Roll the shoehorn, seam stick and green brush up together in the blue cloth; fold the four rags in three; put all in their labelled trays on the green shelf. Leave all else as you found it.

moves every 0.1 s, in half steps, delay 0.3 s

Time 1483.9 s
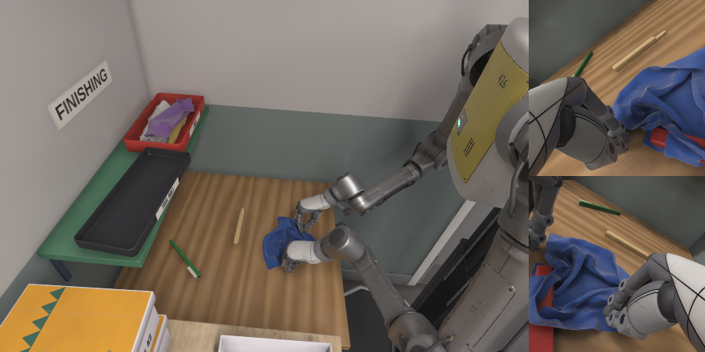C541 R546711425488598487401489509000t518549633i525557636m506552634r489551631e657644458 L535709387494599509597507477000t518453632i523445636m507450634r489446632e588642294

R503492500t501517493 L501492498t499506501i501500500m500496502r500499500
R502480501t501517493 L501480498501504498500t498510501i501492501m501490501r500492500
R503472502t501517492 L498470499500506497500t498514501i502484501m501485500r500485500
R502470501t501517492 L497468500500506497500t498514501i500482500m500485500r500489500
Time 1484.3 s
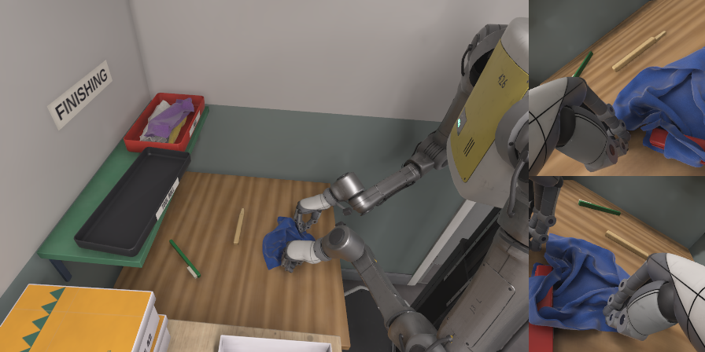C541 R546711425488598487401489509000t518549633i525557636m506552634r489551631e657644458 L535708387494599509597507477000t518455632i525445635m506448634r489445632e588642294

R504474501t501517492 L499470502501506496500m500488501r500490500
R504480501t501517492 L499474504502508497500t499504501r500493500
R507486498t501514494i497488495m500497499r500504500 L498478503501508498500m500497500
R511494493t501505498i498493498m500500501 L498486503500506497500t500499500
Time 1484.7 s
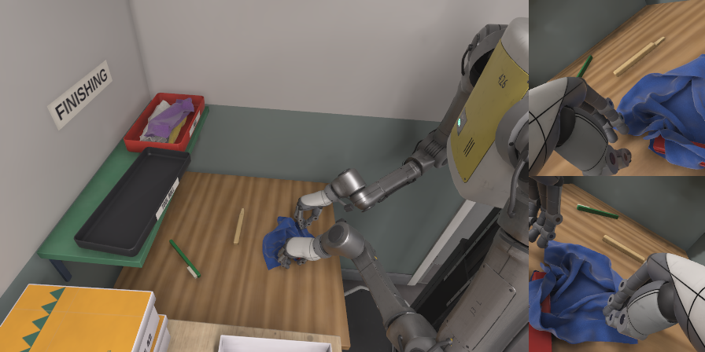C541 R546706425488598487401489509000t518549633i526557636m506552634r489551631e658643460 L534703387496600509596506474022t515470633i526431636m506433635r489432632e586641292

R518498486t500498500i499497499m500502501 L498490506501506496500t500501500i500498500m500497500r500497500
R528498481500500497500 L499496512501506496500t499505500i499495500m500494500r500494500
R536498477i500497499 L498498519501506496500t499507500i499494500m500493500r500493500
R542500472t500501499 L497500526501506496500m500495500e474500517
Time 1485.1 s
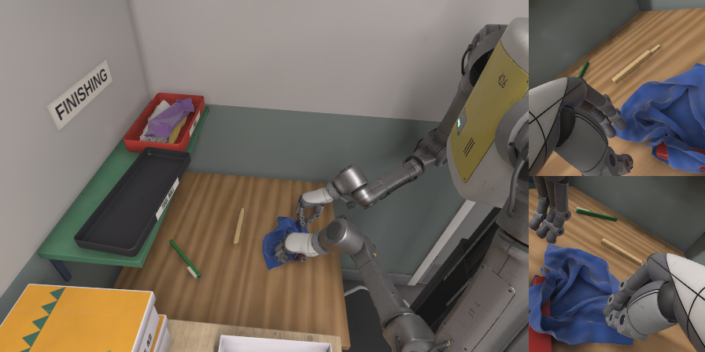C541 R547703425488598487401489509000t518549633i526557636m506552634r489553631e659643461 L534699388498599510595505470032t515474634i525425636m506427635r489426632e583640291

R544500471 L497500533502506494500
R546500470500500497500 L497500536502506494500
R545500472i499498499e532494485 L497500536502506494500
R539500473e528494487 L498500532502506494500
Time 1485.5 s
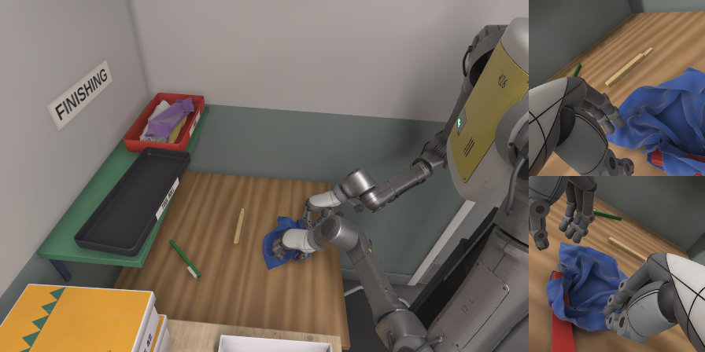C541 R554703421489599487401491509000t518546633i526557636m506553634r489555631e665643458 L533699392503599511594501465044t514479634i525419636m506419635r489418632e579639293

R531500476 L498500529502506494500
R522500485 L500502520501504496500
R515500491500500497500 L499504512501504496500
R508504496 L500506503
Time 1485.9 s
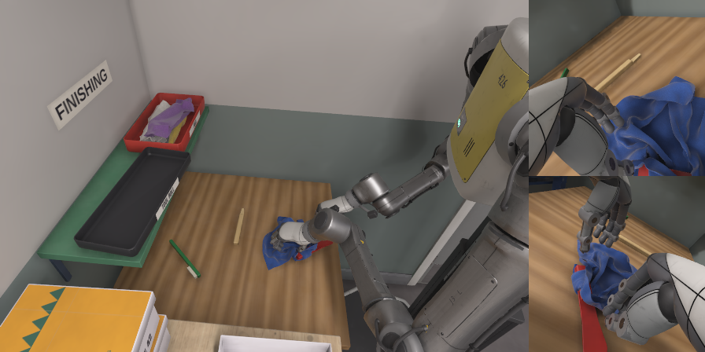C541 R562703415491599487401492509000t518546633i526556636m506553634r489555631e672642454 L532700398507599512592498462045t514480634i525419636m506419636r489418632e574640298

R504508498 L500510500
R501512498 L503514500
R501514498 L503518500
R500518500 L503520500
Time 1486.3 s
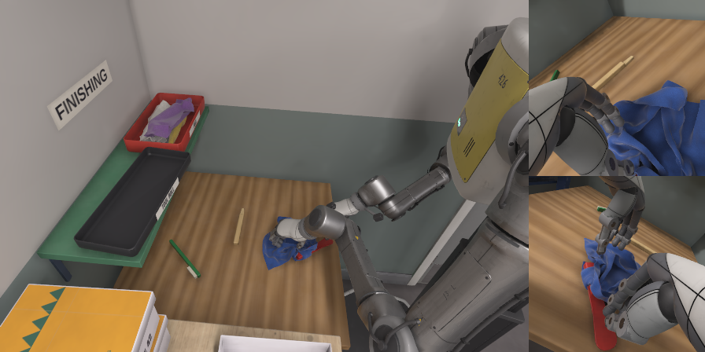C541 R566704413492599486401493509000t518546633i526557636m506553634r489555631e675641452 L532700402511599512591495458045t514480634i525419636m506419636r489418632e572639300

R502522501 L501524498
R503522500 L501526498
R503518500 L501522498
R501510498
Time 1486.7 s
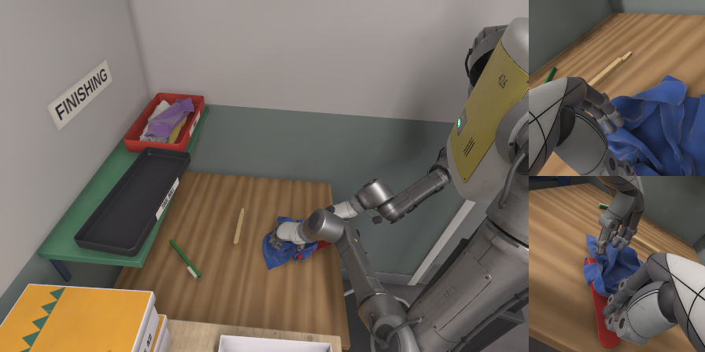C541 R566707412492599486401493509000t518546633i526557636m506553634r489555631e674642451 L532704402511599512591495458045t514480634i525419636m506419636r489418632e573640301

Rm500501501
R503500500m500501501
hold
hold
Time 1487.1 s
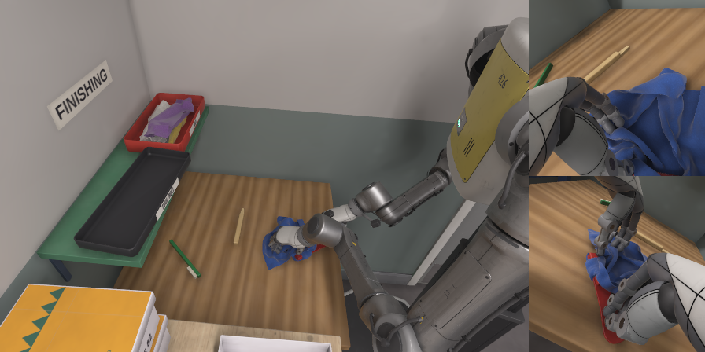C541 R566711412492599486401493509000t518546633i526557636m506553634r489555631e674642450 L532709402511599512591495458045t514480634i525419636m506419636r489418632e575641302

Lt501497501i500504500m500504500r500504500
Lt501495501i500506500m500505500r500506500
Lt501495500i500506500m500505500
Lt501494500i500504500m500504500r500504500
Lt501489498i500506499m500503499r500506500
Lt502479495i499511497m500506498r500507500
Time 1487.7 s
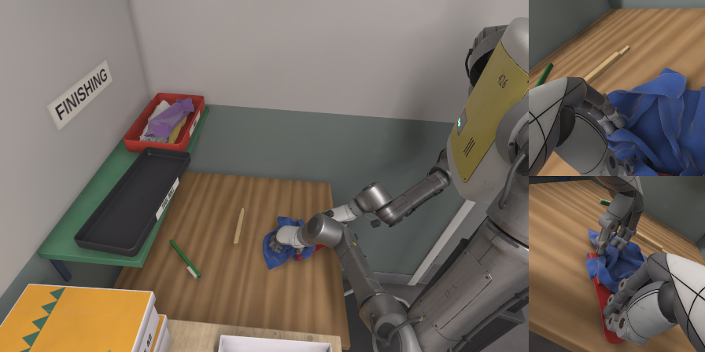C541 R566711412492599486401493509000t518546633i526556636m506552634r489555631e674642450 L532709402511599512591495458040t514479635i524422636m506422636r489421632e575641302

Lt502477493i499513496m500507498r500506500
Ri499497499 Lt500492498i500505499m500504500r500504500
L503500500500500503500t499497499i500503500m500503500r500503500
Rt500502500 Lt499496499i500504499m500504499r500504500
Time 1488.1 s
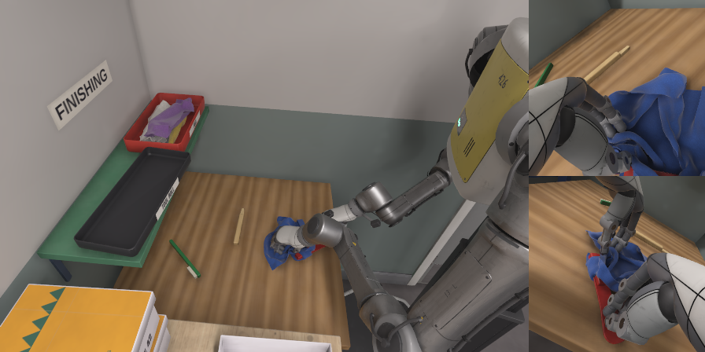C541 R566711412492599486401493509000t518546633i526556636m506552634r489555631e674642450 L532709402511599512591495458021t516466633i524431635m506427634r489429632e575641302

L502500501501500506500t499493498i499506499m500504499e500500500
L500502500501500506500t499493498i500505499m500504499r500503500
L498504499501500506500t499494498i500505499m500503500r500503500
L498504499501500506500t499493498i500506498m500504500r500503500
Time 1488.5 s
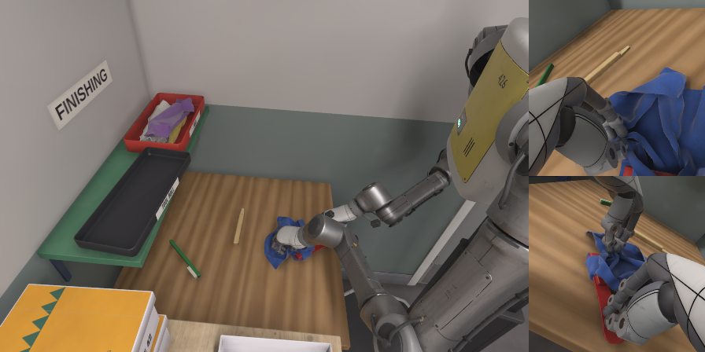C541 R566711412492599486401493509000t518546633i525556636m506552634r489555631e674642450 L532709402510599512591496458002t518454630i524439633m506433634r489434632e575641302

L500502500501500508500t499492497i499507498
Lt500491497i499508498m500504500r500503500
L502500501501500506500t500490496i498509497m500503499
L500500500t500489496i498510496m500503499r500503500
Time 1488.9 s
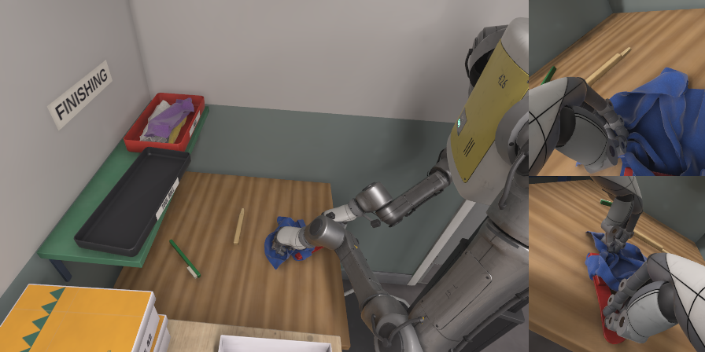C541 R566711412492599486401493509000t518546633i525556636m506552634r489555631e674642450 L531710402506599512591500458000t519451629i524441633m506438633r489438632e576641302

Lt500488495i498511496m500503499r500503500
Lt500488495i498512495
Ri500498499 Lt500488494i498513495m500503499
Rt500501499 Lt500487494
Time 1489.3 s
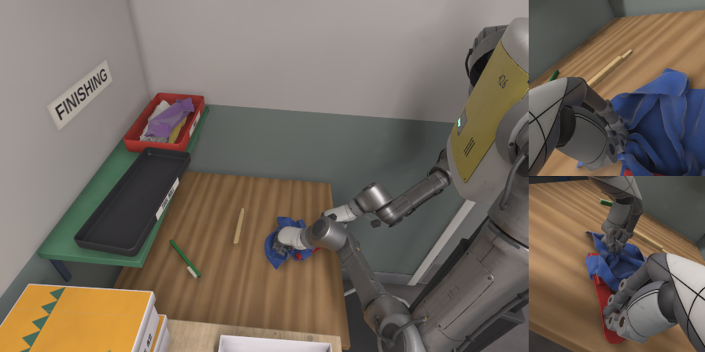C541 R566711412492599486401493509000t518546633i525556636m506552634r489555631e674642450 L531710402502599513591503458000t519449629i524441634m506441633r489440632e577642303

Lt500486494i498514495
Lt500486494r500501500
Lt501486493i498515494m500503499
Lt501485493m500504499r500502500
Lt501485493
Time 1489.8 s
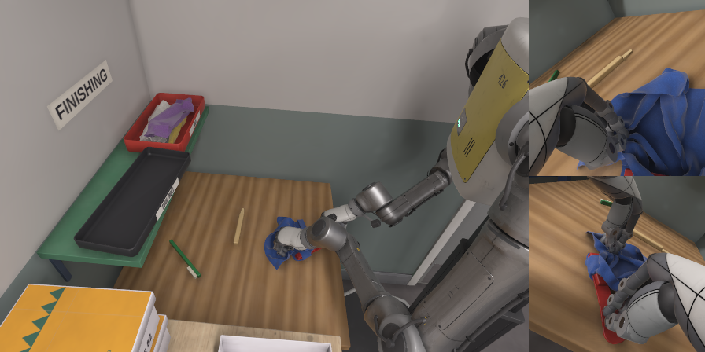C541 R566711412492599486401493509000t518546633i526556635m506552634r489555631e674642450 L531710402502599513591503458000t519448630i524441635m506443632r489443632e577642302

Lt501485493i496515494
Lt501485493
Rt500502500i499497500 Lt501485493r500501500
Lt501485493i497517493m500503499
Ri499497499 Lt501485492
L500494497t501484492
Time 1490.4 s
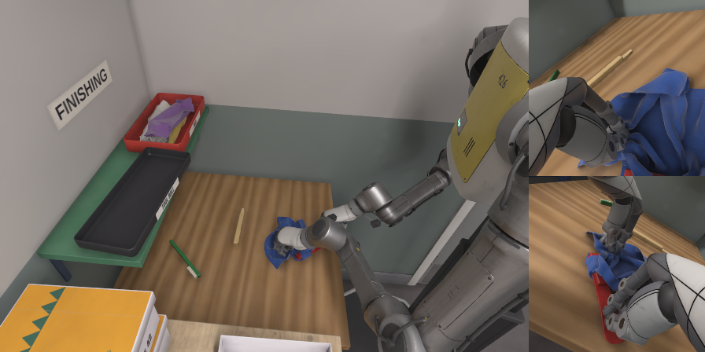C541 R566711412492599486401493509000t518546633i526556636m506552634r489555631e674642450 L531710402502599513591503458000t519448630i524440635m506445632r489445632e577642302

L495490493t501484492
L491488493t501484492
L491488493t501484492r500501500
L491490493t501484492
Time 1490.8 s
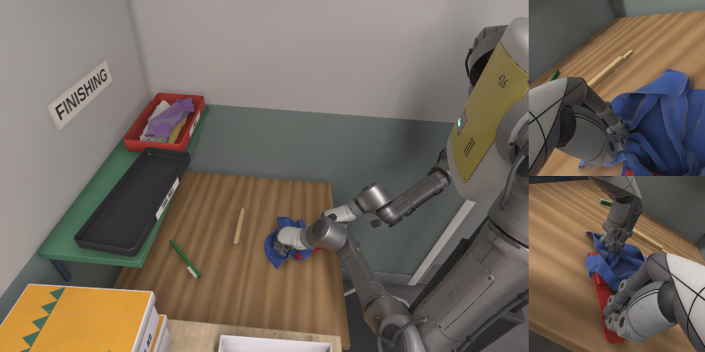C541 R566711412492599486401493509000t518546633i526556636m506552634r489555631e674642450 L531709402502599513591503458000t519448630i524440636m507446632r489446632e577642302

L491492493t501484492
L489492491499498502500t501484492
L490492490499496502500t501484492m499502499
L490494490498494503500t501484492
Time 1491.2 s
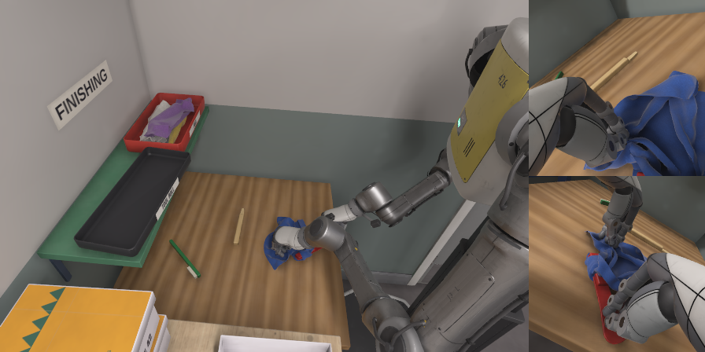C541 R566711412492599486401493509000t518546633i526556636m506552634r489555631e674642450 L529708401502599513591503458000t519448630i524440636m507446632r489447632e576641301

L490494490499494504500t501484492
L487494490499496504500t501484492
L486496489498496503500t501484492
L486496489498496503500t501486494i498516494m500501500r500498500
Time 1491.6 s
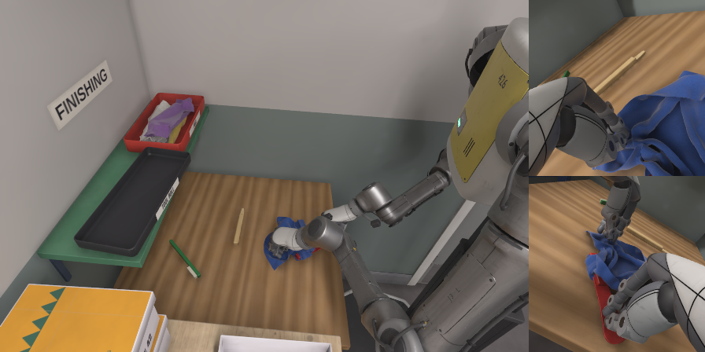C541 R566711412492599486401493509000t518546633i526556636m506552634r489555631e674642450 L526706398500599512592504461000t519448630i524440636m506446632r489447632e575640300

L487496490498496503500t501495498i499511496m501499501
L492498491499496502500t499504501i500506499m501497502
Lt499507502i500503500m500497502
Lt499506501i500502499
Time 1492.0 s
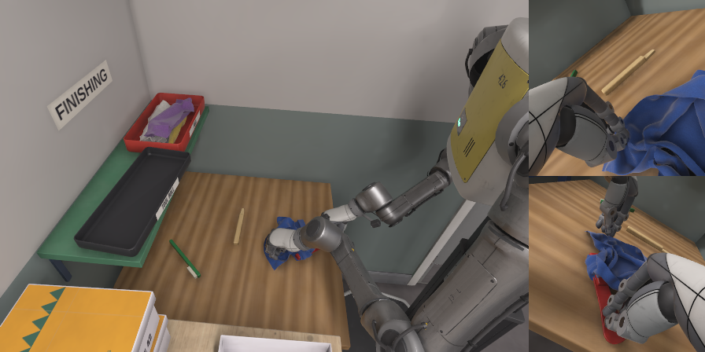C541 R566711412492599486401493509000t518546633i526556636m506552634r489555631e674642450 L523706396498599511593506464000t519448631i525441636m506446633r489446632e575640299

Lm500498501
L502498501
L503490502t499505501i500496501m500495501r499495500e491496498
L505484504t498514502i500486502m500486501r499484501
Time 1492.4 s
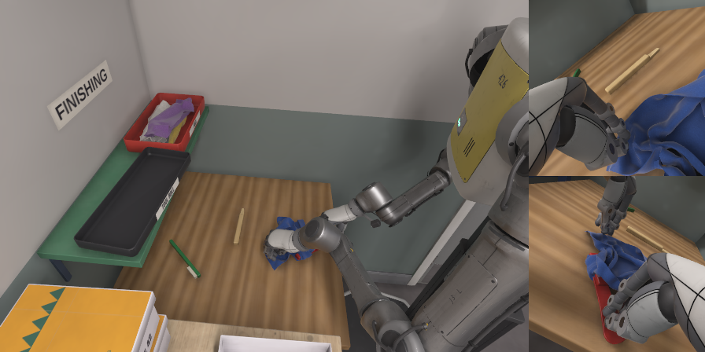C541 R566711412492599486401493509000t518546633i526556636m506552634r489555631e674642450 L522706395497599510593506465000t518454632i525443636m506444635r489445632e576640299

L506482505500500497500t497520501i500480500m500482500r500480500
L507484508t497517501i500483500m500484500r500487499
L507486508500500497500i500491499r500490499
L507490511500500497500t500498500i500502500m500502500r500500499
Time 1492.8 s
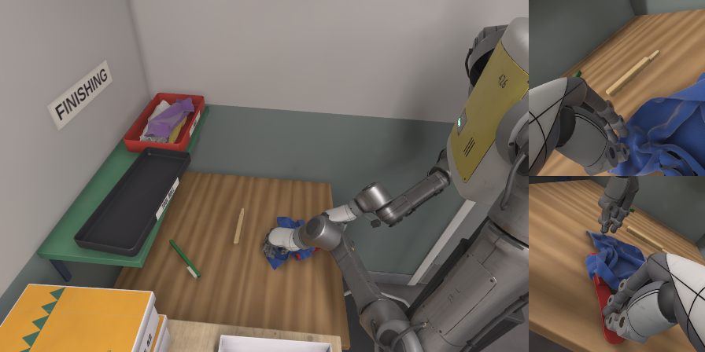C541 R566711412492599486401493509000t518546633i526556636m506552634r489555631e674642450 L522704396497599510593506465008t517461633i525437636m506437636r488439632e575640299

L507494513500502497500t500498500i499502499m500501500r500498500
L509498515500502497500t500502500i499498500m500497500r500496500
L509502517500502497500t499508500i500492500m500492500r500491500
L510504520t498510500i500490500m500490500r500490500
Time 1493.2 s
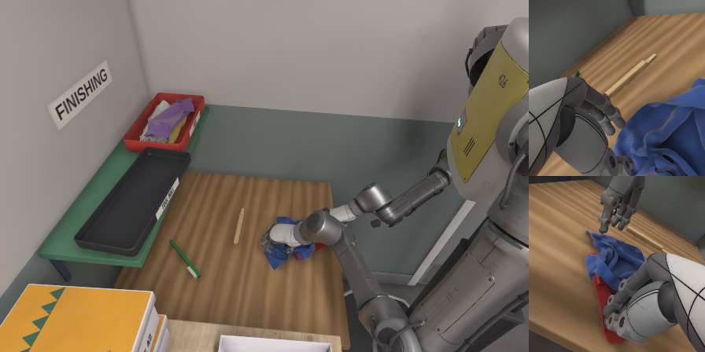C541 R566711412492599487401493509000t518546633i526556636m506552634r489555631e674642450 L523702397500599510594504465038t514476634i525422636m506423636r488423631e574640300

L510506520501502498500t499508500i500492500m500492500r500493500
L508508519501504498500
L507508513
L505508509
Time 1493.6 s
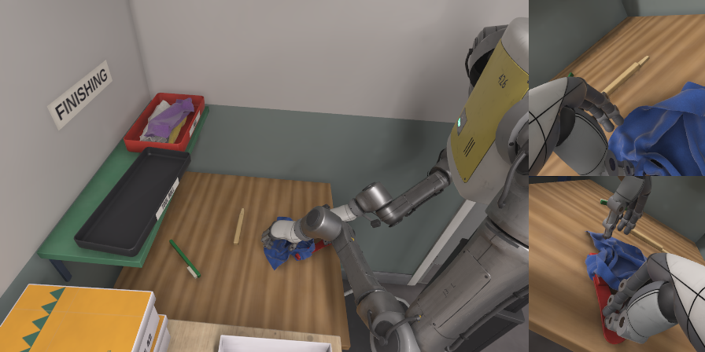C541 R566711412492599487401493509000t518546633i526556636m506552634r489555631e674642450 L525702402502600510593502464052t513483634i525415636m506415636r488414631e574641303

L505510504
L502512501500502500500
L503512500
L502512501
